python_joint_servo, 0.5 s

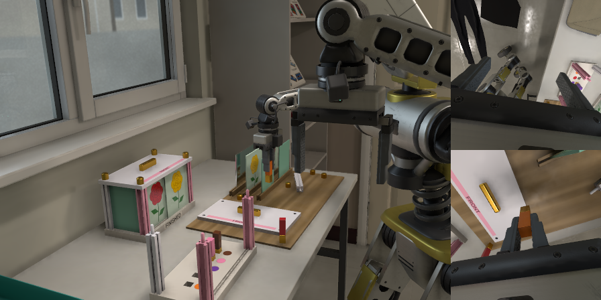R joints 90 117 -96 128 -94 85 61, 217 -463 161, 0 0 -100, -77 -64 0, 17. L joints 133 59 -102 100 -63 112 -92, 379 301 413, 0 0 -100, 71 -71 0, 110. Torso joints 402. Base. Camera 686 859 626, -23 -93 -28, -97 25 -4
right.servo_j([1.567, 2.046, -1.669, 2.231, -1.636, 1.490, 1.071])
right.gripper.move(0.017)
left.servo_j([2.330, 1.037, -1.778, 1.743, -1.104, 1.948, -1.599])
left.gripper.move(0.110)
torso.move(0.402)
base.move(0.000, 0.000, 0.000)

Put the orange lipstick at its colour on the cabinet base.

right.servo_j([1.569, 1.609, -1.645, 2.238, -1.621, 1.511, 1.459])
right.gripper.move(0.000)
left.servo_j([2.330, 1.037, -1.777, 1.741, -1.103, 1.948, -1.600])
